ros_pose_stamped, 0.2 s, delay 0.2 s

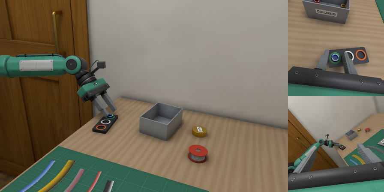R 589 -190 273, 38 92 -7, 85 -37 -38, 110. L 700 329 33, 70 -17 -70, -25 -97 -1, 36. Camera 1008 -366 410, -23 89 -39, 96 26 4
right_pose: {position: {x: 0.5885, y: -0.1901, z: 0.2731}, orientation: {x: -0.674, y: -0.284, z: -0.482, w: 0.483}}
right_gripper: {position: 0.1100}
left_pose: {position: {x: 0.7004, y: 0.3285, z: 0.0329}, orientation: {x: 0.913, y: -0.118, z: 0.388, w: 0.042}}
left_gripper: {position: 0.0364}

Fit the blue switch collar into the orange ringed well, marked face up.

right_pose: {position: {x: 0.5886, y: -0.1899, z: 0.2729}, orientation: {x: -0.674, y: -0.284, z: -0.482, w: 0.482}}
left_pose: {position: {x: 0.7001, y: 0.3292, z: 0.0260}, orientation: {x: 0.913, y: -0.118, z: 0.388, w: 0.042}}
left_gripper: {position: 0.0334}
